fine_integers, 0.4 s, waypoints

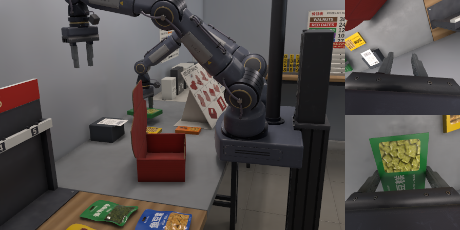R 594 -250 56, -1 0 -100, 23 97 0, 98. L 593 276 376, 0 0 -100, 51 86 0, 40. Base. Camera -42 1298 545, 29 -91 -29, -96 -29 -2
59400,-24967,5649,-3637,-31145,19,9784,59271,27598,37643,-8318,-30278,7,4028,0,0,0

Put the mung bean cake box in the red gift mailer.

56230,-14788,10710,5547,-30933,43,9643,59198,27660,37674,-8319,-30280,1,4027,-17,4,-2
